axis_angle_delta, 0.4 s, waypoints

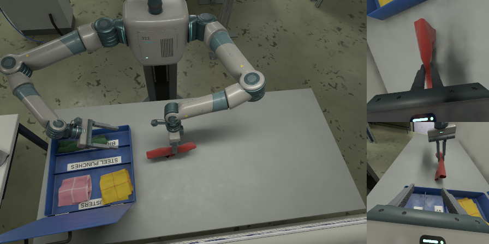R 521 -250 1016, 0 82 -57, 100 0 0, 91. L 593 34 972, 28 0 -96, -96 0 -28, 17. Base. Camera 980 -5 2045, -45 8 -89, 11 99 4

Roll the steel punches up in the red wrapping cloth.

right position: 0.0 -0.1 0.0
left position: -2.0 -0.1 -2.5; rotation: 0.00 -1.00 0.00 10.0; gripper: 0.8
base: 0.0 0.0 0.0
